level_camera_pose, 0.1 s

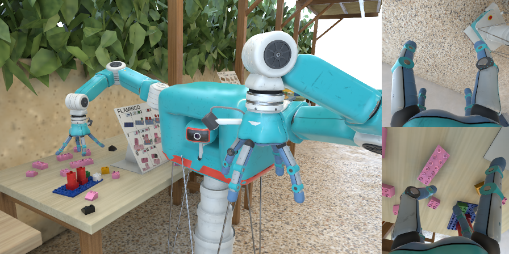R -461 398 1158, 0 100 1, 58 1 -81, 48, tips 0 -31 123, 93 0 112, 0 31 123, -93 0 111. L 121 208 459, 0 100 0, -70 0 72, 126, tips 0 73 123, 73 0 123, 0 -73 123, -73 0 123. Base. Camera 482, 0 24 97, 100 -1 0
R385599539500600501558501419048t500500500i500500500m500500500r500500500 L530552365500600500430500572126t500500500i500500500m500500500r500500500 B500500500

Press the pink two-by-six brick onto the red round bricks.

R381603549500600501563501422049i503500497r498500498
